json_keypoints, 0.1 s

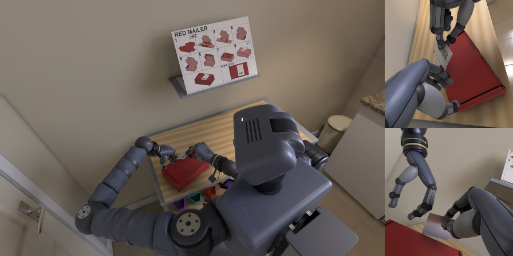R 477 24 157, 72 42 -56, 56 12 82, 0, tips 15 41 124, 17 52 125, 6 45 64, -10 42 57, -22 41 52. L 491 129 132, -2 10 -99, -26 96 10, 34, tips 15 -22 124, 21 -71 125, 4 -71 125, -13 -72 122, -28 -74 109. Base. Camera -116 289 940, 65 -33 -69, -51 -86 -7
{"right": {"points": [390.6, -26.0, 223.5, 471.1, 23.2, 148.6, 482.3, 25.6, 165.0], "thumb": [15.4, 40.8, 123.8], "index": [16.6, 51.9, 125.3], "middle": [6.4, 44.6, 64.2], "ring": [-10.4, 42.3, 57.5], "little": [-21.9, 41.4, 51.7]}, "left": {"points": [494.0, 116.8, 251.6, 484.1, 154.6, 135.0, 498.0, 102.9, 129.5], "thumb": [14.6, -22.5, 124.1], "index": [20.9, -71.1, 125.5], "middle": [4.1, -71.5, 125.4], "ring": [-12.6, -71.9, 121.7], "little": [-27.5, -74.0, 109.1]}, "base": [0.0, 0.0, 0.000]}

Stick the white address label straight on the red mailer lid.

{"right": {"points": [373.1, -29.8, 204.3, 453.4, 19.7, 129.4, 464.8, 22.1, 146.0], "thumb": [18.0, 46.9, 121.8], "index": [18.2, 45.7, 122.4], "middle": [6.4, 44.7, 64.2], "ring": [-10.6, 42.6, 57.5], "little": [-21.4, 41.0, 52.0]}, "left": {"points": [493.4, 116.7, 251.8, 483.5, 154.5, 135.2, 497.4, 102.7, 129.7], "thumb": [14.8, -22.5, 124.5], "index": [20.9, -71.2, 125.5], "middle": [4.1, -71.6, 125.5], "ring": [-12.6, -72.3, 121.7], "little": [-27.5, -73.7, 109.0]}}
